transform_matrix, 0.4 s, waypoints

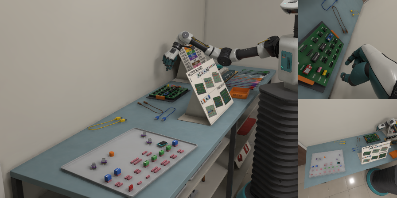R 525 -612 156, 17 -22 -96, 78 63 0, 13, tips 14 27 124, 15 67 126, 6 43 74, -10 40 66, -21 39 60. Base. Camera 1444 1558 722, -32 -89 -31, -94 34 0
matrix: -0.607 0.775 0.173 0.525 0.744 0.632 -0.217 -0.612 -0.278 -0.003 -0.961 0.156; gripper: 0.013; thumb: 0.014 0.027 0.124; index: 0.015 0.067 0.126; middle: 0.006 0.043 0.074; ring: -0.010 0.040 0.066; little: -0.021 0.039 0.060
base: 0.000 0.000 0.000

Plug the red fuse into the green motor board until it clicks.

matrix: -0.593 0.802 0.077 0.568 0.793 0.598 -0.117 -0.548 -0.140 -0.009 -0.990 0.305; index: 0.015 0.066 0.125; ring: -0.010 0.041 0.065; little: -0.021 0.039 0.059
base: 0.001 0.001 0.001
